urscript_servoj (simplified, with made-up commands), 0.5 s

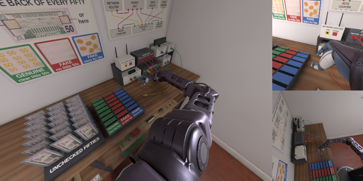R joints -38 69 33 77 136 -40 -33, 409 -516 159, 39 52 -76, 92 -30 27, 15, tips 13 19 104, 13 59 105, 5 36 62, -8 33 55, -18 33 50. Torso joints 700. Base. Head -52 45. Camera 99 -68 623, 44 -56 -71, -79 -61 0
servoj([-0.6607, 1.2005, 0.5686, 1.3416, 2.3712, -0.7028, -0.5700])
rq_move(206)
set_thumb([0.013, 0.019, 0.104])
set_index([0.013, 0.059, 0.105])
set_middle([0.005, 0.036, 0.062])
set_ring([-0.008, 0.033, 0.055])
set_little([-0.018, 0.033, 0.050])
set_torso([0.700])
set_base([0.000, 0.000, 0.0000])
set_head([-0.9084, 0.7844])

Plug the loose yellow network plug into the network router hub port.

servoj([-0.5932, 1.1724, 0.4059, 1.0438, 2.4146, -0.7748, -0.5346])
rq_move(205)
set_index([0.012, 0.058, 0.105])
set_middle([0.005, 0.036, 0.063])
set_little([-0.017, 0.033, 0.050])
set_base([0.000, 0.000, -0.0001])
set_head([-0.9062, 0.7845])
